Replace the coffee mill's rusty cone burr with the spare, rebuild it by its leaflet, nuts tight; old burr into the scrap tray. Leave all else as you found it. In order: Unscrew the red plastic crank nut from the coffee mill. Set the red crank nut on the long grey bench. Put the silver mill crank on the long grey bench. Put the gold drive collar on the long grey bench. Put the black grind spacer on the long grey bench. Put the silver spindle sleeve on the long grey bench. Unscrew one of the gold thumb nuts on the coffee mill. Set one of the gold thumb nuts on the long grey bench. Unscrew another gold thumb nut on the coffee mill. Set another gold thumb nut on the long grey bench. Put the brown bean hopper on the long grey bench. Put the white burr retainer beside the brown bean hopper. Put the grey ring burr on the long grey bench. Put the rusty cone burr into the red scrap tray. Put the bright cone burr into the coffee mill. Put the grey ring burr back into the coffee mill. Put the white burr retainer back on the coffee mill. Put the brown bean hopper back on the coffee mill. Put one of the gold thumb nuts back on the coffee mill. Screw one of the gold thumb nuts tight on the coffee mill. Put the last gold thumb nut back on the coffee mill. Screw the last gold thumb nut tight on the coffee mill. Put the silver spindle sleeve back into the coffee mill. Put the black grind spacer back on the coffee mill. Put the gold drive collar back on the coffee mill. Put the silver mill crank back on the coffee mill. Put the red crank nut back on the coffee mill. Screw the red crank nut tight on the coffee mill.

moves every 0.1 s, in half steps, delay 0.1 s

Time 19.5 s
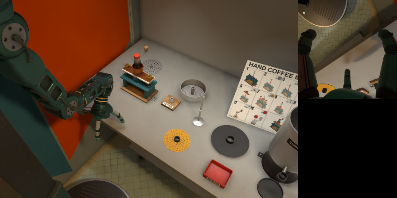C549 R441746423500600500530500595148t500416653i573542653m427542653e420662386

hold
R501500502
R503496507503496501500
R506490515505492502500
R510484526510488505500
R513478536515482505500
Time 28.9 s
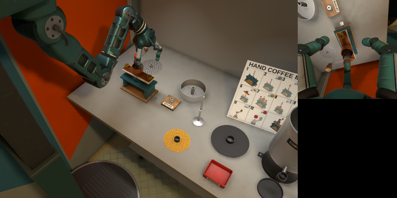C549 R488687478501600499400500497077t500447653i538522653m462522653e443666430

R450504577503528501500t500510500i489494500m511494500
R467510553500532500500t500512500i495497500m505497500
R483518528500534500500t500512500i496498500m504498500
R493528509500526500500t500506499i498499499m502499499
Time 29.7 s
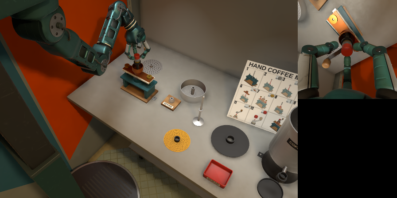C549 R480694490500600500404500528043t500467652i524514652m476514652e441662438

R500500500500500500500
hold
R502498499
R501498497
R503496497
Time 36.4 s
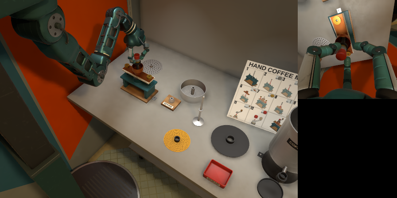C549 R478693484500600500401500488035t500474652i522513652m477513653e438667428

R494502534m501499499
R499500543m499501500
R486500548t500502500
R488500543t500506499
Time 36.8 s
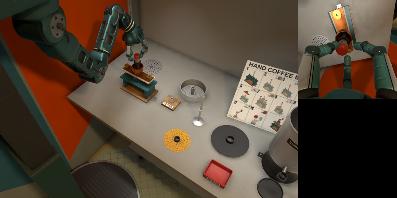C549 R477693491500600500401500489039t500468654i522513652m478512652e438665434

R506500534t500508498
R525498516t500507498
R533498490t500501499
R537500480t500499500
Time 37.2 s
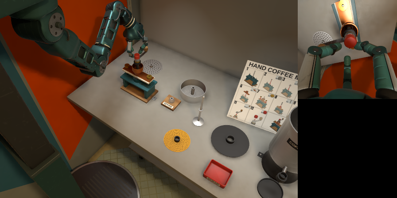C549 R479693495499600500401499488036t500476652i526515653m478513652e441663437

R550500485
R544500486i493496498
R526500473i491495498
R499500468
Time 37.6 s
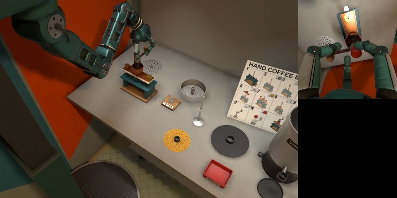C549 R487693490499600500401499488034t500475652i522513652m478513652e443663434

R474498476i499500500
R462500478
R461502465
R465500470m508495498
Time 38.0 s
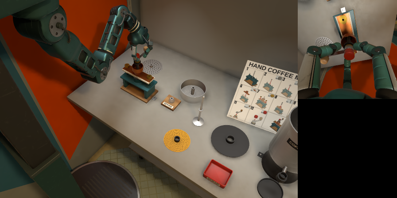C549 R482693486500600501401500488039t500475652i521512652m471517654e440666430

R464498490m510494497
R474500516
R496502534m501500500
R499500543
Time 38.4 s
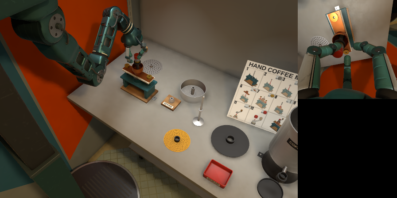C549 R477693486500600499401500489034t500473653i521512652m480512652e438666430

R487500550m498501501
R489502545
R507500536t500509498
R525498516
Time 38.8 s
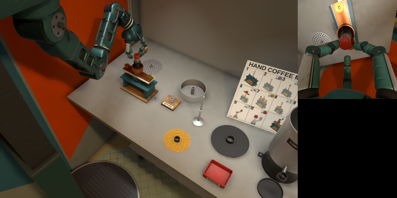C549 R477693495500600500401500488034t500474652i521512652m478513653e439663437

R533498490t500501500
R539498479t500499500
R549500484
R546500485t500499500i493496498
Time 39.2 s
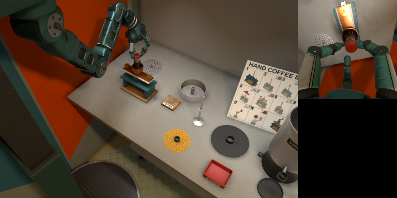C549 R484693492499600500401499488039t500475652i529517654m478513653e442663436

R527500475i491495498
R497500469i495497499
R472498476i499500500
R462500478i501501500
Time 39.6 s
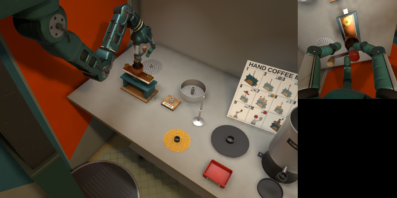C549 R486693489500600501401500488036t500474652i521512652m474515654e442665432

R463502465
R467500470m508496497
R467498491m510494497
R475500518m506497498
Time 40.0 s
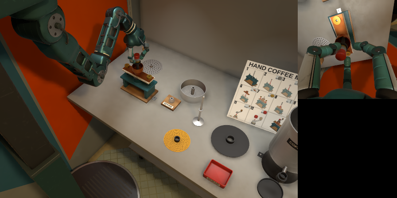C549 R478693484500600500401500488034t500474652i522513652m478513652e438667429

R494502534m501500500
R499500543m498501500
R486500548
R488500543t500506498
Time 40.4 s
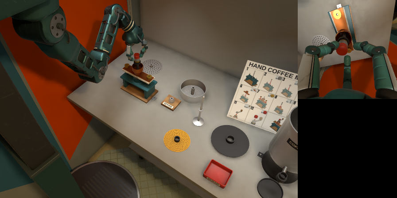C549 R477693491500600500401500489039t500468654i522513652m478513652e438665434

R509500535t500509498m500500501
R525498516t500507498
R533498490t500501500
R539500479t500499501
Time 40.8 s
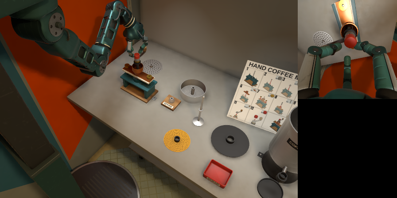C549 R479693495499600500401499488036t500476652i526515653m478513653e441662437

R549500484t500498501
R544500486i493496498
R526498473i491495498
R497500469
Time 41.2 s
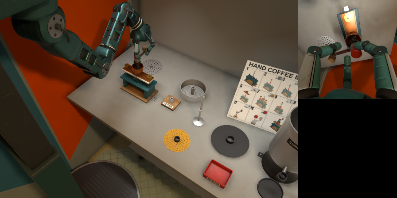C549 R488693490499600500401499488035t500475653i522513652m478513653e443663434

R473500478i499500500
R462500478i501501500m500500499
R463500465
R467500468m507496497
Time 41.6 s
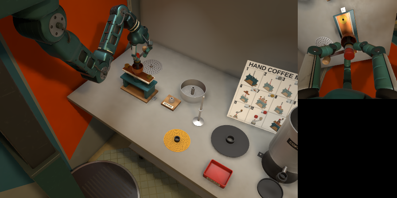C549 R482693486500600501401500488040t500474653i522512652m470517654e440666430

R464500490m510494497
R474500516
R494500534m501499500
R499500543
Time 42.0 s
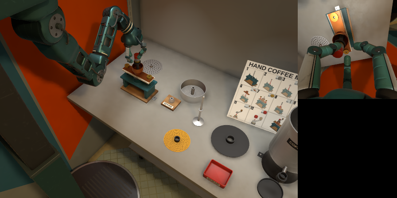C549 R477693486500600499401500489035t500472653i522513652m480512652e438666431

R489500549m498501501
R489500545t500506498
R507500536t500509497
R518498521
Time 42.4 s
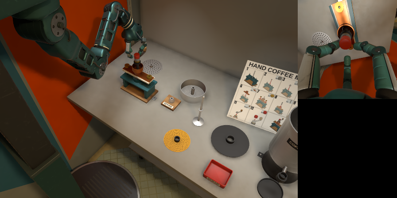C549 R477693495500600500401500488034t500474652i522513652m478513652e439663437

R515498507t500501500
Rt500498501
hold
R506500498
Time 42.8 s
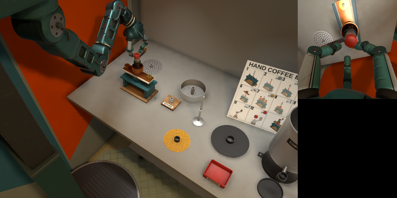C549 R478693496499600500401499488035t500475653i523513653m478513653e440662438

R512500491
R525500480
R538500477
R548500484i495497499
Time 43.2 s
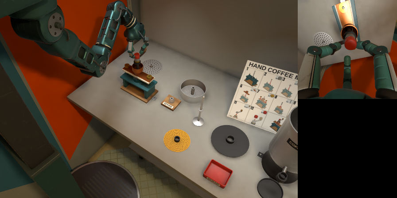C549 R481693493500600500401500488040t500474653i529516654m478513653e442663436

R542500486i492495498
R525500476i490494497
R497500469i495497499
R472498476i501500500
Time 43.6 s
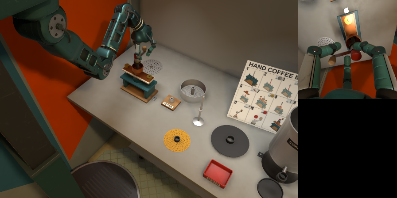C549 R487693489500600500401500488033t500474653i520511652m477513653e443664433

R462498478
R465500464
R469500469m508496497
R467500491m510494497
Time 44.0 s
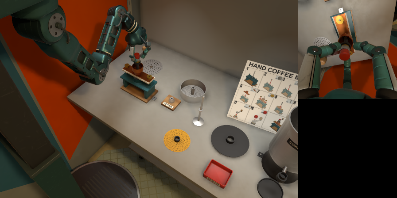C549 R480692484500600500401500488038t500474653i522513652m474515654e439667429

R475500518
R494502534m501500500
R498502541
R485500546t500503499m498501501
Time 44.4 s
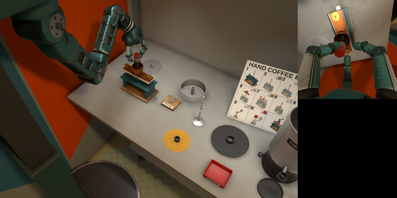C549 R478692488500600500401500489037t500469654i522513652m479512652e439665432

R488500543t500506498
R509500535t500509497
R525498516t500507498
R533498490t500501500
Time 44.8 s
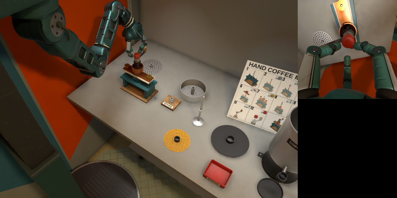C549 R478693496500600500401499488034t500476652i523513653m478513653e440662438

R537498480t500499501
R548498484t500498501
R544500486i493496498
R527500475i491495498
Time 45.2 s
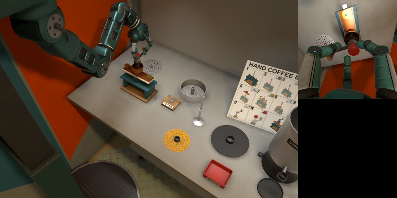C549 R486692492499600500401499488036t500475653i525514653m478513653e443662436

R499502468
R472500476i499500500
R462500478i501501500
R466502466
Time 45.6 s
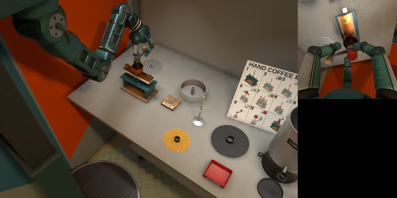C549 R483692487500600501401500488039t500474653i521512652m471517654e441665431

R472500472m508495497
R470500494m509495497
R477502517
R491502533m501500500
